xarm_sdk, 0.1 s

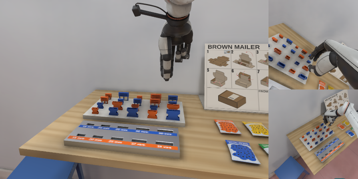R 665 -390 174, 3 0 -100, 99 -10 3, 24, tips 22 42 176, 33 87 177, 9 90 177, -14 57 93, -30 56 84. Base. Camera 3 -318 318, 95 7 -30, 7 -100 -1
arm.set_servo_cartesian([665.4, -390.1, 174.0, 178.5, -0.2, 84.1])
arm.set_gripper_position(153)
arm.move_thumb(21.7, 42.3, 175.7)
arm.move_index(33.4, 86.5, 177.2)
arm.move_middle(8.6, 89.6, 177.1)
arm.move_ring(-13.7, 57.1, 93.2)
arm.move_little(-30.3, 55.7, 84.3)
base.move(0.0, 0.0, 0.0)

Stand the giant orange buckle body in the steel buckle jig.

arm.set_servo_cartesian([673.8, -408.6, 136.5, 178.0, 0.2, 83.3])
arm.set_gripper_position(140)
arm.move_thumb(22.2, 47.7, 175.0)
arm.move_index(33.1, 85.2, 177.2)
arm.move_middle(8.6, 87.5, 176.8)
arm.move_ring(-14.3, 57.1, 92.6)
arm.move_little(-30.2, 55.1, 83.5)
